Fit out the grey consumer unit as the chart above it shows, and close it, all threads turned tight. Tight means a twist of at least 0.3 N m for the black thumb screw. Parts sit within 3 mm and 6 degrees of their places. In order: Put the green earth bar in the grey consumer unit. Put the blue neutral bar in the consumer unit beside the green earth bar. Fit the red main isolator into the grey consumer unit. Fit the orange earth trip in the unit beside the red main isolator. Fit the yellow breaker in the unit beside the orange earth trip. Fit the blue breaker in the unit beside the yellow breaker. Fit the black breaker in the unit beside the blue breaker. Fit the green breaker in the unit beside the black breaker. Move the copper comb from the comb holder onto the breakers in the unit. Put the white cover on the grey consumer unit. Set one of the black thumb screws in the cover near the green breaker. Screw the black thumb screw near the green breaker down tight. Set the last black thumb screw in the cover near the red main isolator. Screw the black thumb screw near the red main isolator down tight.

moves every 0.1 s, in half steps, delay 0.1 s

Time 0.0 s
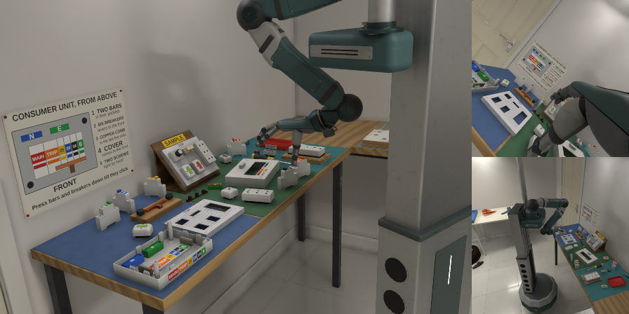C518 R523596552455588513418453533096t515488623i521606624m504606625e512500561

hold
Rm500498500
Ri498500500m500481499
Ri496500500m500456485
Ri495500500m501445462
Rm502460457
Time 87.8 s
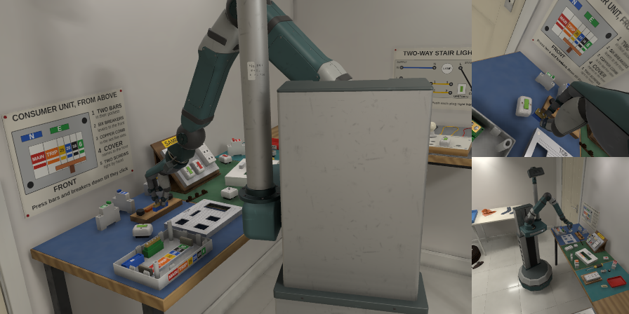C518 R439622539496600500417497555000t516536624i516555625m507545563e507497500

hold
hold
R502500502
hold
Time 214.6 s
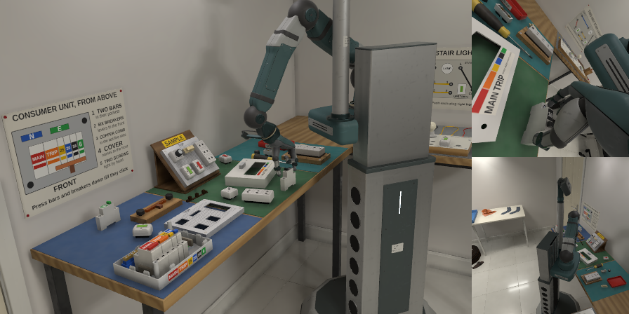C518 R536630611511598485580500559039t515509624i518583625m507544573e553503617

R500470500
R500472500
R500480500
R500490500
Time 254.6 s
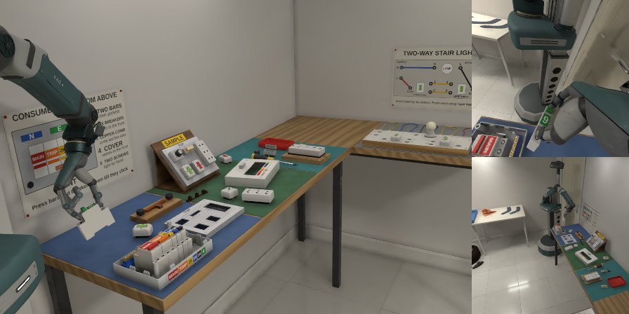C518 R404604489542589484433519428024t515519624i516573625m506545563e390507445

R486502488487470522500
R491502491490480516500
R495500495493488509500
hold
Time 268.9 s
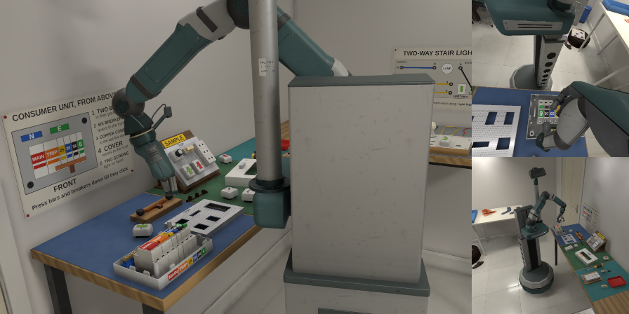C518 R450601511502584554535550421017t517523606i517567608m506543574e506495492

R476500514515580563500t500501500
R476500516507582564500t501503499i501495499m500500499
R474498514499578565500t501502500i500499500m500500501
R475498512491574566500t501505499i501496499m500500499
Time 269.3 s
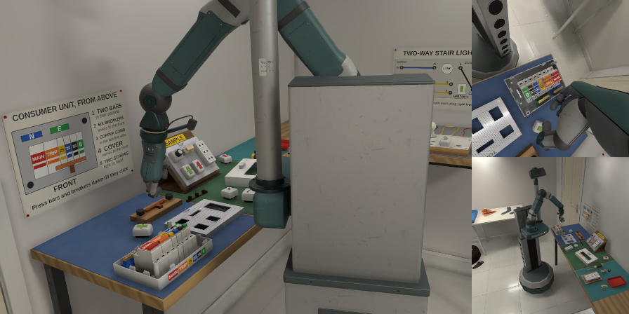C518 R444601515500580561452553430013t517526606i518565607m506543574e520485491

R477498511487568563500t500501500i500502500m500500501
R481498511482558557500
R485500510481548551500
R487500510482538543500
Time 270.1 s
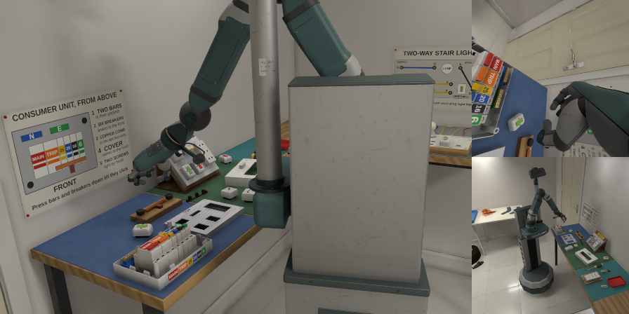C518 R437601518483587547405498469013t517527606i518567607m506543574e524483492

R500500500500500500500
hold
hold
B504500499
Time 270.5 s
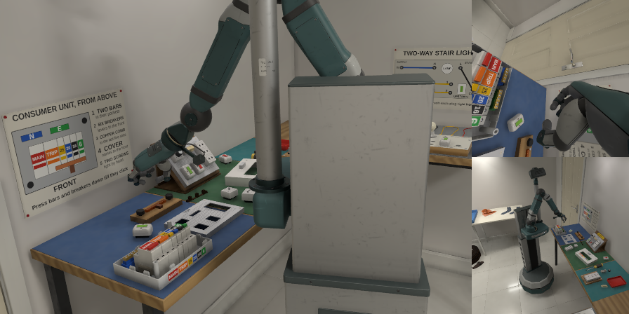C518 R437601518482587547405497470013t517527606i518567607m506543574e524483492

B511500497
B520500495
B528500493
B535500491
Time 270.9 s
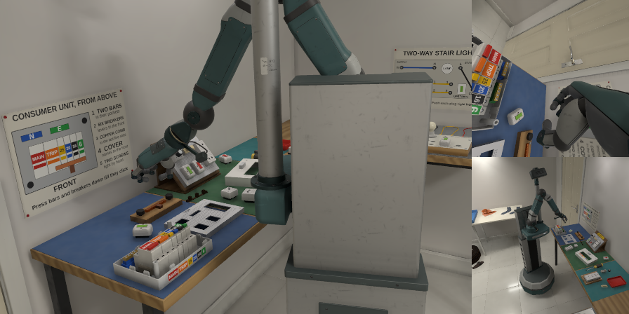C518 R440601527483586547405497470013t517527606i518567607m506543574e526483500

B542499489
B548499488
B554499488
B559499488
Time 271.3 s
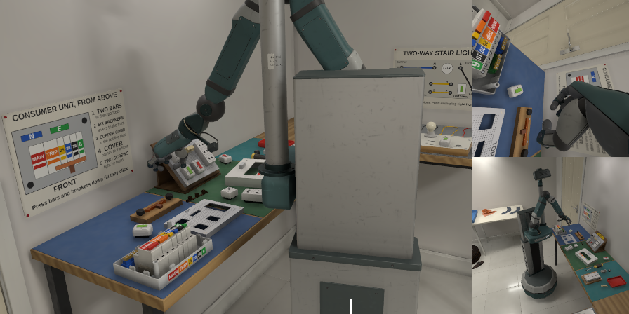C518 R447601550484586548404497474013t517527606i518567607m506543574e533483520

B564499487
B567499486
B569499485
B570499485
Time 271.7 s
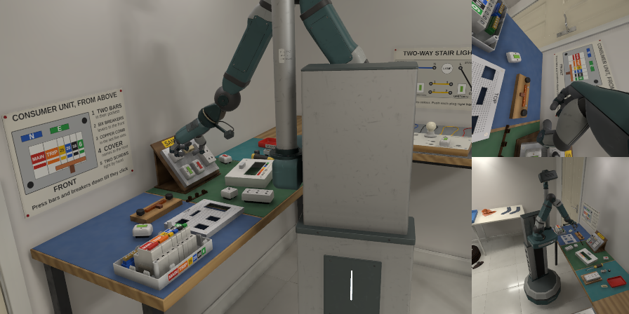C518 R458601578486586548403497477013t517527606i518567607m506543574e540483542

B571499485
B571499485
B570499485
B567499485
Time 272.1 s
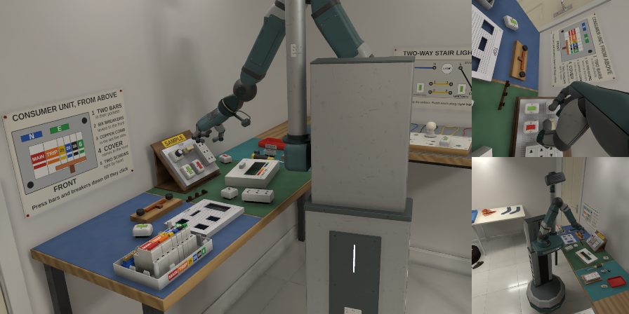C518 R472601613488587549402497482013t517527606i518567607m506543574e552483572

B563499486
B560499487
B555499489
B550499490
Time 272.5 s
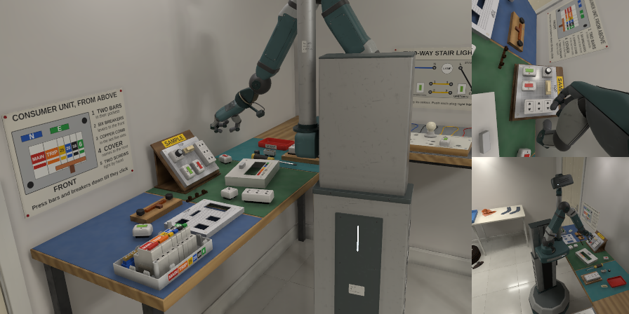C518 R487601646491587549401497487013t517527606i518567607m506543574e567483605

B543499491
B536500493
B529500495
B521500496
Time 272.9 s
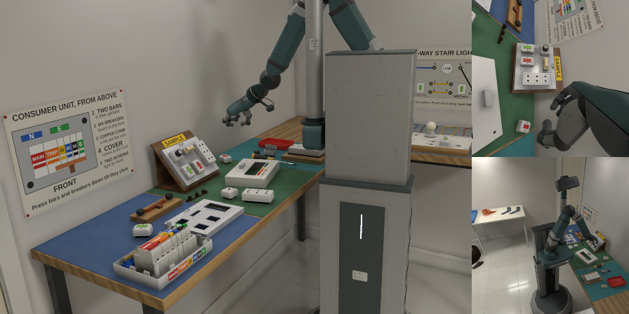C518 R496601663492587549401497489013t517527606i518567607m506543574e575483620

B513500496
B506500499
B503500505
B504500514
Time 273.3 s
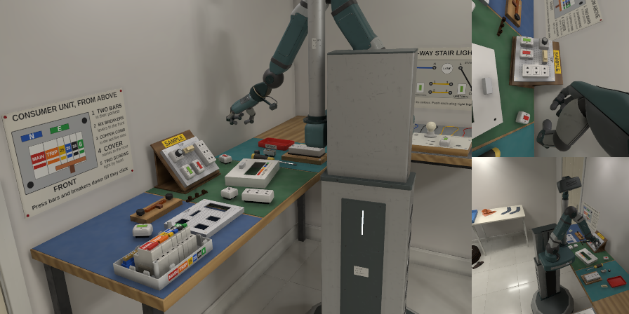C518 R498601666492586550401497489013t517527606i518567607m506543574e577483623

B508500526
R500500500 B511500536
B515500546
B518501555
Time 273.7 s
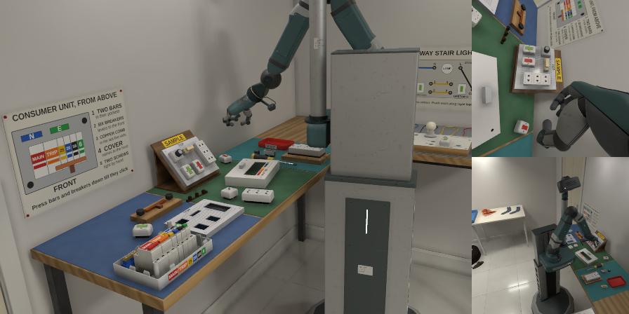C518 R492601659487587548402497479013t517527606i518567607m506543574e576483624

R500500500 B520501563
B522501568
R500500498 B524501573
B525502578
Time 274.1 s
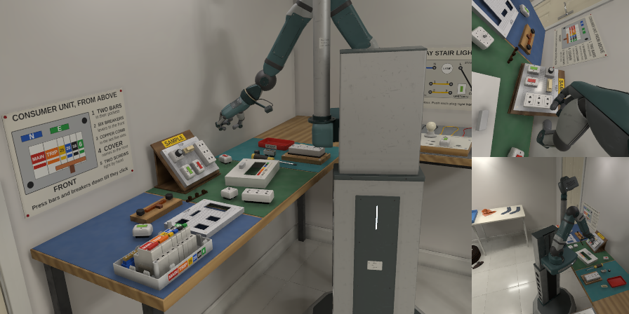C518 R486601646479587545407497462013t517527606i518567607m506543574e574483626

B525502581
B526502580
B525502578
B525502578
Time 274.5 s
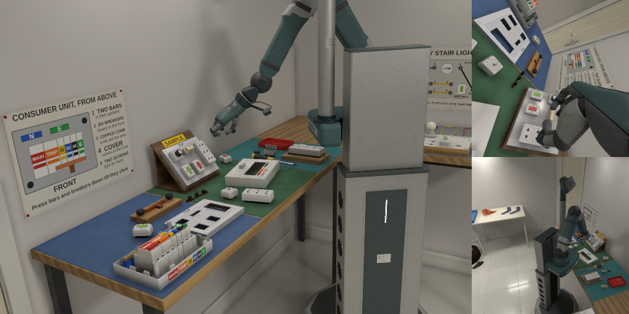C518 R480601624467587538421497439013t517527606i518567607m506543574e570483628

B524502574
B523502568
B520501561
B518501554
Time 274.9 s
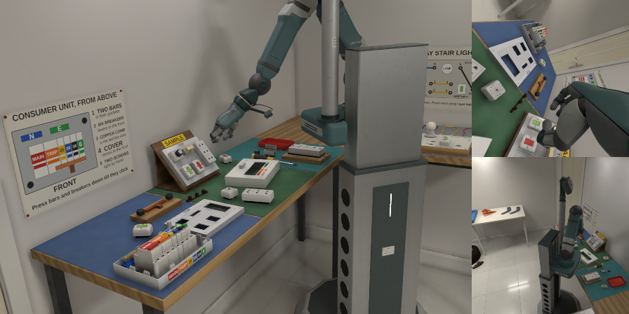C518 R479601608461587531434497425013t517527606i518567607m506543574e567483629

B515501546
B512501537
B508501526
R500498500 B505501516
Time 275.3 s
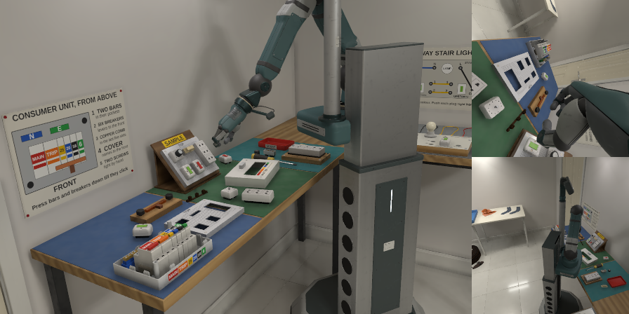C518 R481601597457587526444497417013t517527606i518567607m506543574e565483629

R500498502
R500500502
hold
hold
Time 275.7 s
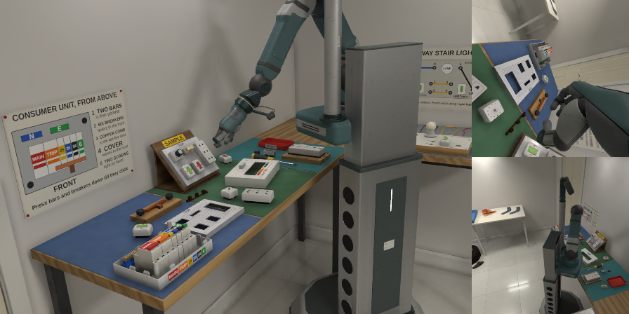C518 R481601595457586525445497416013t517527606i518567607m506543574e564483629

R498502500 B500500500
R489508495
R476516489
R455532480
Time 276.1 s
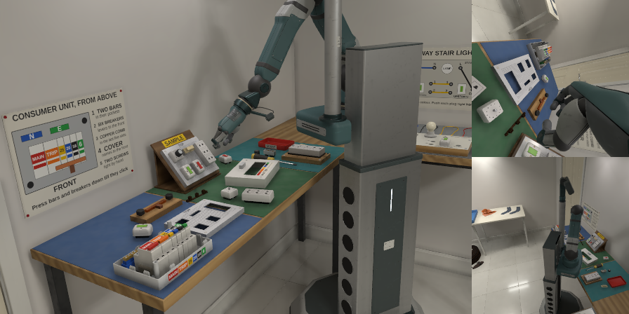C518 R479602595457586525445497416013t517527606i518567607m506543574e563484629

R436544473
R418556465
R408564461
R401570456
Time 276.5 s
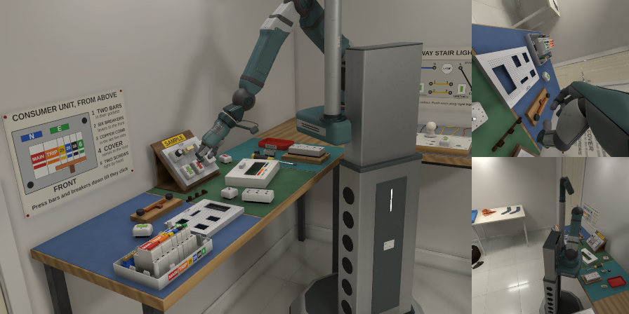C518 R462614587457587526445498416013t517527606i518567607m506543574e546498621

R398572454500498502500
R400570454
R405568455
R415560460
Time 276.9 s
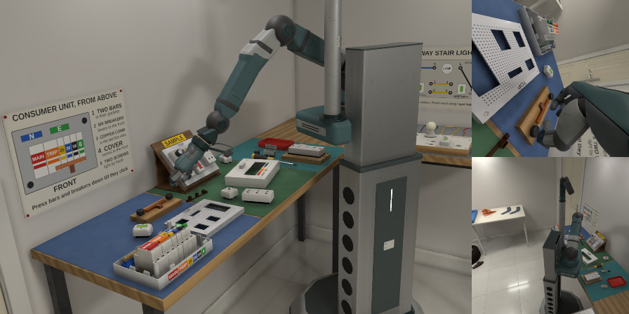C518 R440630577457586526446498416013t517527606i518567607m506543575e532519615

R428550466
R448536473
R467522482
R484510490
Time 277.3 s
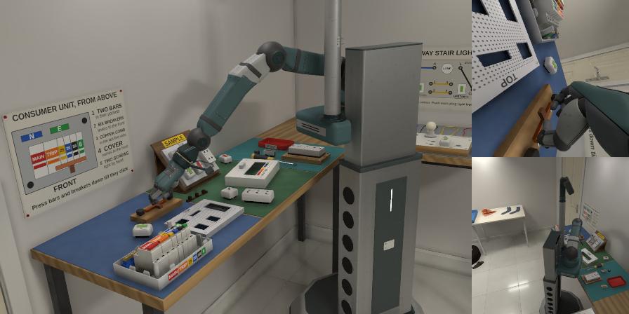C518 R429638572457586526446498416013t517527606i518567607m506543575e526533612

hold
hold
hold
hold
R503498504
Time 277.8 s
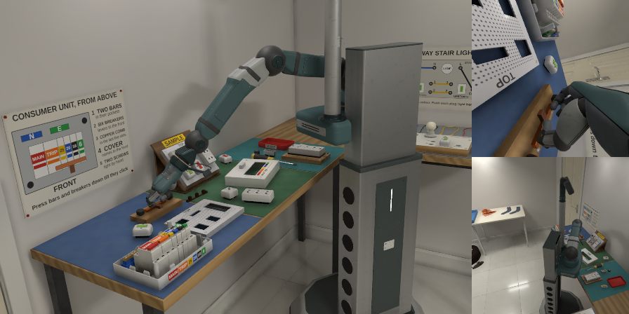C518 R427639571456586525446497416013t517527606i518567607m506543575e526536612

R505500505500500498500
R503508506
R500516502500500500500
R500518500
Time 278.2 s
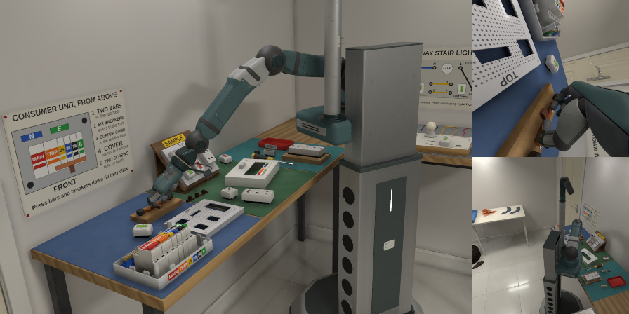C518 R428640572457587526446498416013t517527606i518567607m506543575e526536612

R502516500
R502510502
hold
R500502500i499500501
Rt500499501
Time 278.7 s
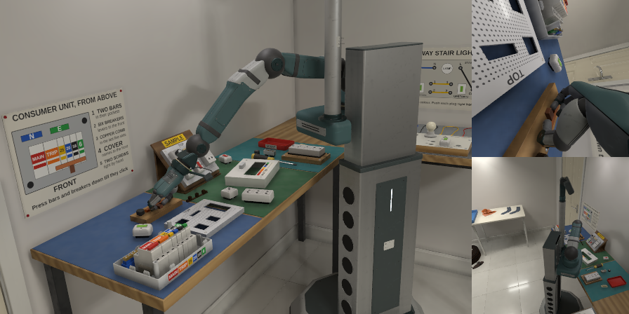C518 R428642572457586526446498416013t517527606i517566608m506543574e525538612

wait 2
Rt501504501i501495501
Ri501495500
R500502502t501504500i501495500
Rt500503500i500495500
Ri500495500
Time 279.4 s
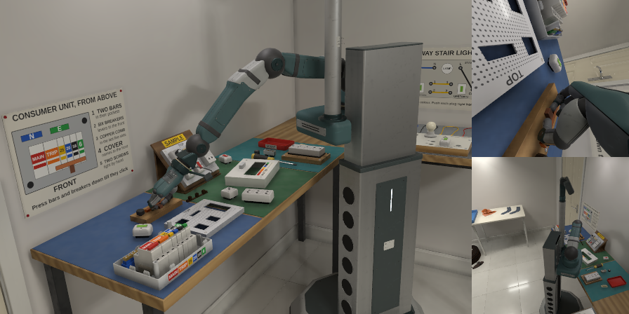C518 R428642572457586526446498416007t517531606i518562608m506543574e525538612

Rt500502500i500495500
Rt500503500i500499500
Rt501501499i501497499m500500499
Rt501506496i501493496m500500497
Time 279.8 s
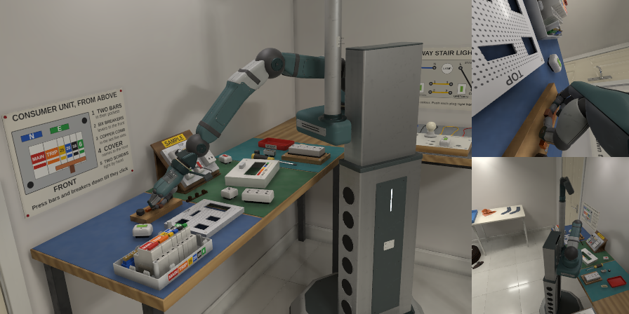C518 R428642572457586526446498416003t517533607i518559608m506543574e525538612

Rt501510494i502489493
Rt501511494i502489493m500500497
Rt501512494i502487493m500500497
Rm500500497
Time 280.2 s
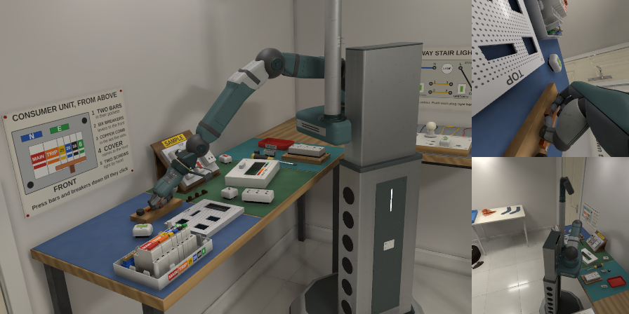C518 R428642572457586526446498416002t518533606i518558608m506543570e525538612

Rm500500497
Rm500500497
R502498500
R502478500m500500497
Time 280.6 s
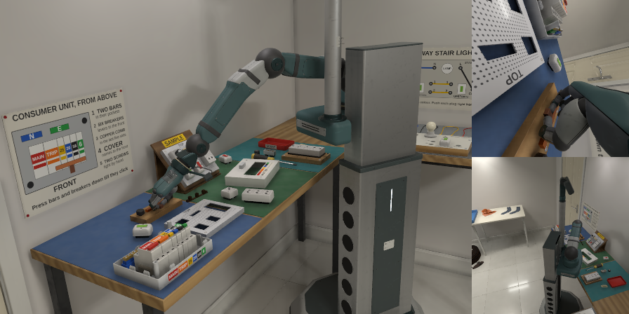C518 R428642572457586526446497416002t518534606i520558608m506544567e525538612

R500452500t500510495i501489494m500500497
R500422500t500506497i500492496
R500406502t500504498i500494497m500501498
R494420503t500505497i500493496
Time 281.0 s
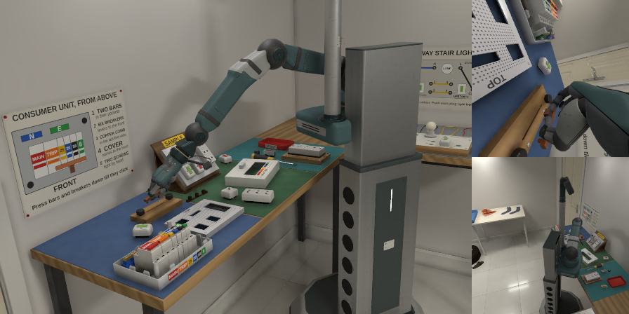C518 R428627572456586526446498416002t518534606i519558608m506544564e528528613

R486444504498502500500t500507497i501492495m500501499
R482470505498502502500t501508496i502490494
R487492506498502502500t501509495i502489494
R493500505t501511495i502488493
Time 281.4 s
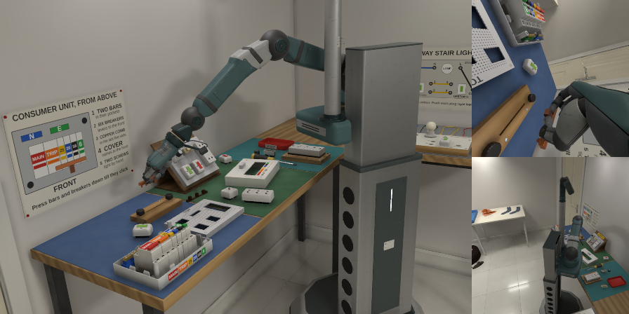C518 R425620573456586526445496417003t518533606i519558608m506545563e529524614

Rt501512494i502487492
hold
hold
B497500500
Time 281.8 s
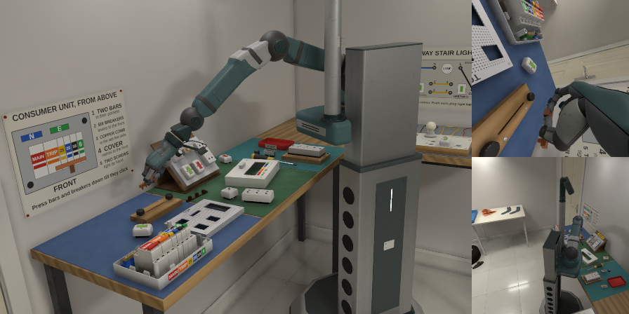C518 R425620573456586525444496417002t518533606i524557608m506545563e529525615

B489500500
B478500500
B466500501
B455500501
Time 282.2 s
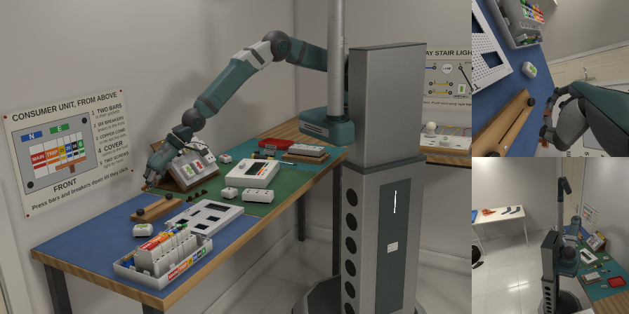C518 R427620567456586525444496417002t518533607i524557608m506545563e531525610

B447500501
Rt503512493 B441500501
Rt503511494i497489492 B437500501
Rt502507496i496492494 B435500501
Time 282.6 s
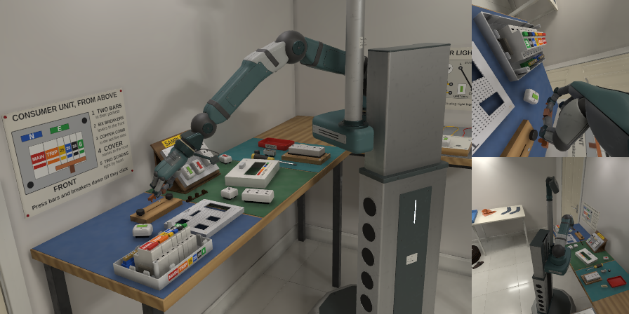C518 R437620545456586525444496417002t518533607i524557608m506545563e540525590

Rt502506497i495493495 B436500501
Rt502507496i496491494 B439500501
Rt502508496 B444500501
Rt501505497i501494497 B451500500
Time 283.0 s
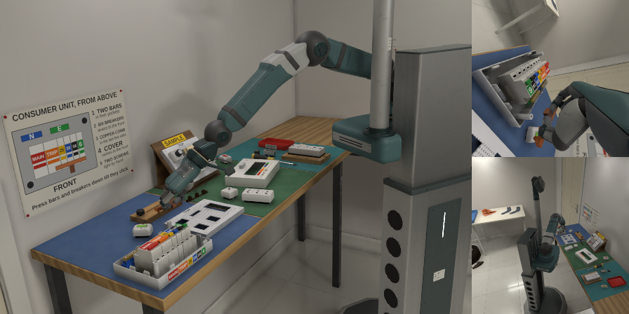C518 R448620520456586525445496417003t520533607i519558608m506545563e551525565

B460500500
Rt500505497 B471500500
Rt500506497 B483500500
Rt500507496i501492495
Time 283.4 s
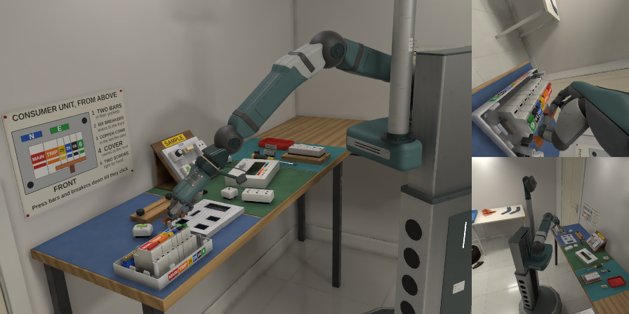C518 R455620505456586525445496417003t520533607i519558608m506545563e559525547

Rt500509496i501491495
Rt500510495i501490494
Rt500512494i502489493
Ri502488493
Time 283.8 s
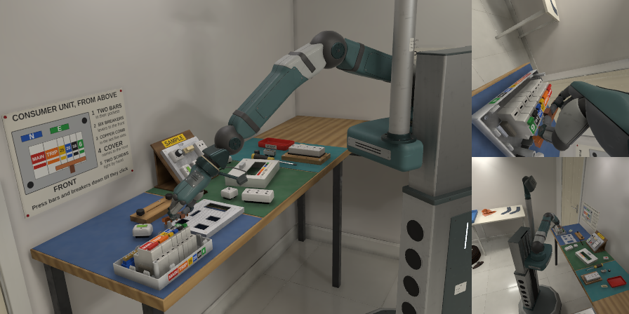C518 R455620505456586525445496417003t520533607i518558608m506545563e559525547

Rt500512493
hold
hold
R497498508504498499500
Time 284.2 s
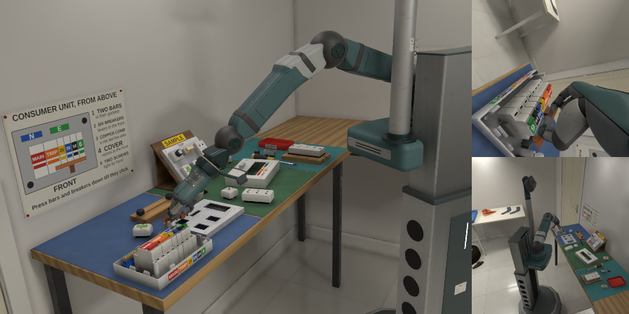C518 R455620505456586525445496417003t520533607i518558608m506545563e559525547

R491500520508496501500
R486500532512494500500
R485500536516492500500
R486498532514492500500t500511495i502489494
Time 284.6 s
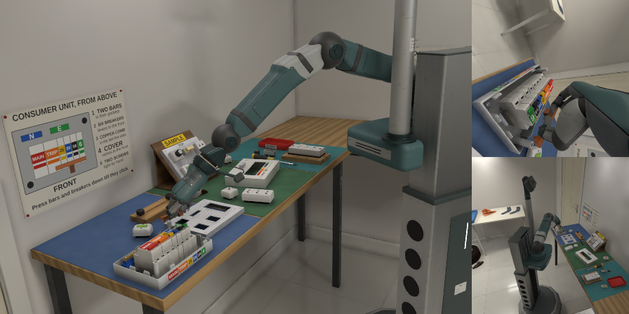C518 R452620511455584531448503414003t520533607i518558608m506545563e558526549

R490498526510496499500t499507496i501493496
R494500515506498499500t499505497i501494497
hold
R500498502
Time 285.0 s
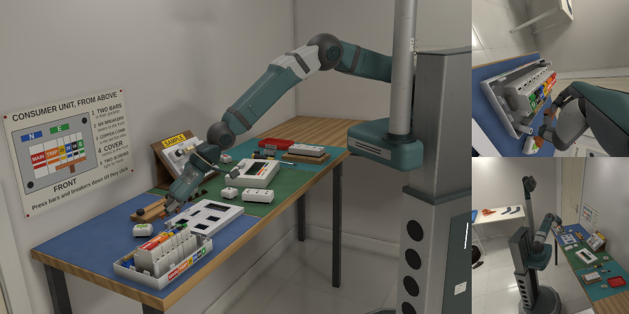C518 R451620514454582534451508413003t519533607i518558608m506545563e557527550

hold
hold
hold
B496500500
B483500500
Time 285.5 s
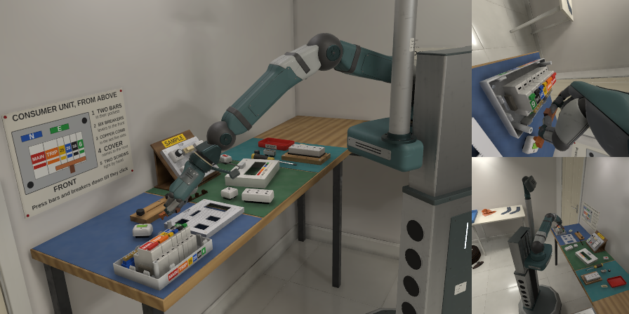C518 R451620515454582534450508413003t519533607i518558608m506545563e557527550

B468500500
B458500500
B458500500
B468500500
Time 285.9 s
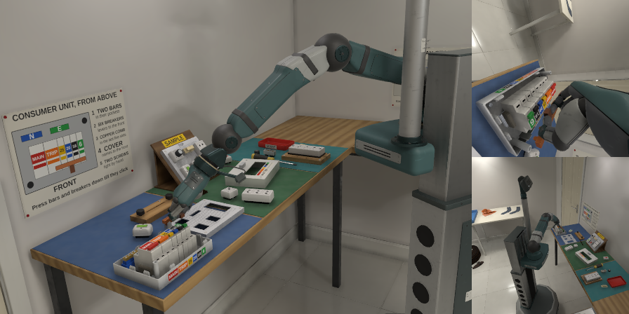C518 R457620501454582534450508413003t519533607i518558608m506545563e564527535

Rt499507496i502492495 B485500500
R499500504t499508496i502491495
Rt499510495i502490494
Rt500511494i502488493
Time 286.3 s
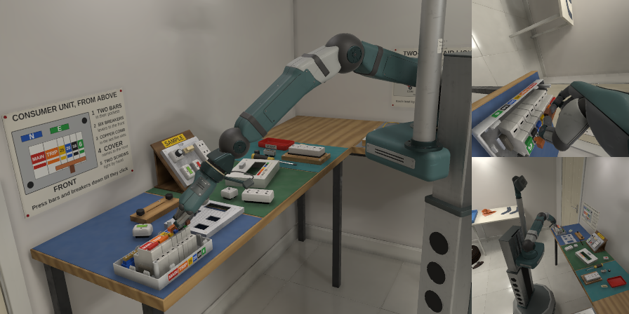C518 R459620497454582534450508414003t519533607i519558608m506545563e565527532

Rt500512494i502487492
hold
hold
hold
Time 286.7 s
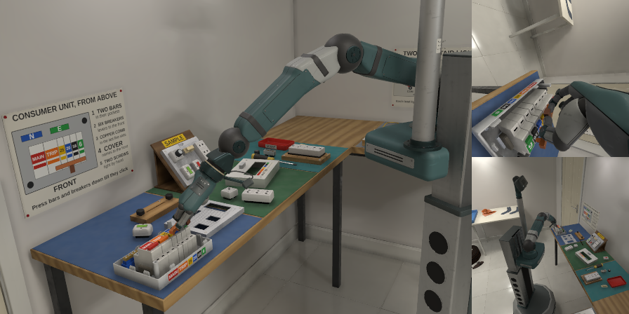C518 R459620496454582534450508414002t518533606i522557608m506545563e565527532

hold
R493498519497504507500
R483498539492510513500
R474498560489514520500
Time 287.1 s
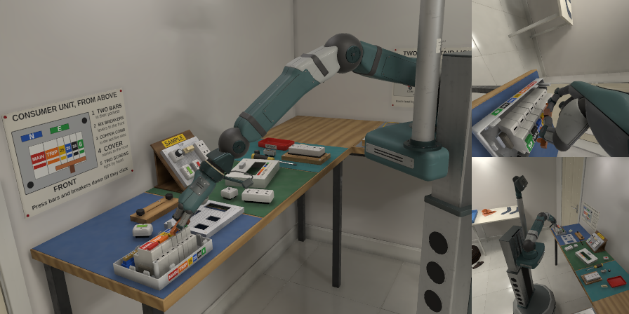C518 R457620499452581533448504415002t518533607i523557608m506545563e565526534

R470498573487516524500t502512493
R475498564487514522500
R483498551490512518500
R492500529t502508496i497491494
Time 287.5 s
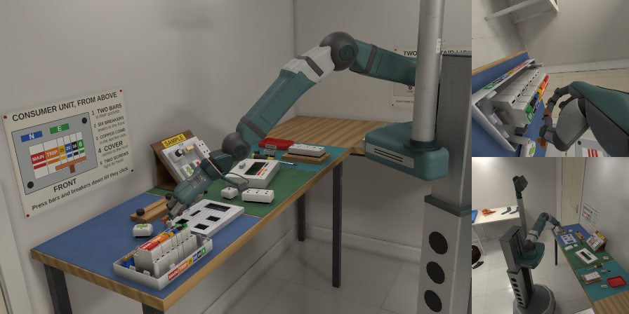C518 R451619512443576531440488421002t518534607i523557608m506545563e563526539

Rt502505498i497494496
R498500502500500502500i498494496
R500498500t501505497
hold
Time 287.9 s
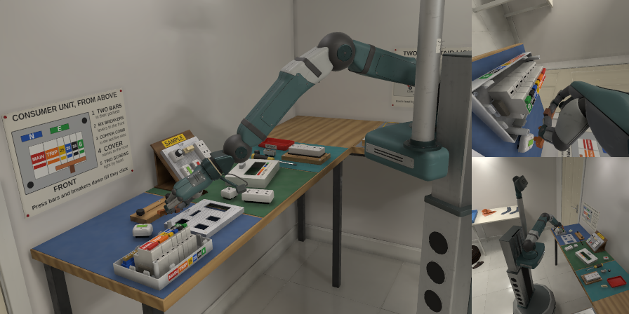C518 R450619515442575531439485422003t519533607i519558608m506545563e563526540

B499500500
B490500500
B475500500
B462500500
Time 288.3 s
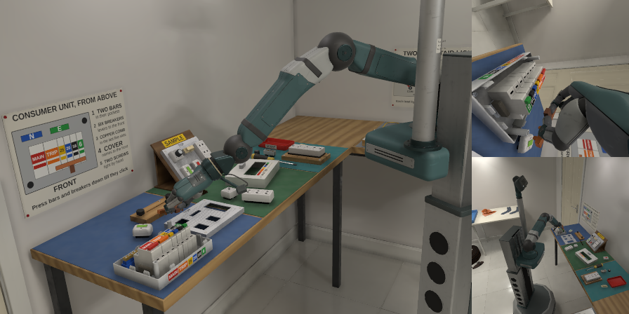C518 R451619513442575531439485422003t519533607i519558608m506545563e565526536

B458500501
B463500501
Rt500506497 B476500500
Rt500508496i501492495
